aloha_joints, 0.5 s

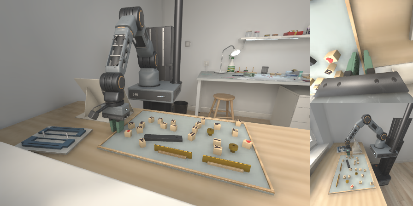R joints -5 46 97 0 37 7, 541 43 20, 1 0 -100, -3 -100 0, 16. Torso joints 458. Base. Camera 996 362 312, -89 -31 -33, -32 95 -1
[-0.089, 0.799, 1.693, -0.002, 0.644, 0.123, 0.17, 0.458, 0.000, 0.000, 0.000]

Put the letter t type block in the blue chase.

[-0.160, 0.666, 1.739, -0.003, 0.730, 0.228, 0.35, 0.458, 0.000, 0.000, 0.000]
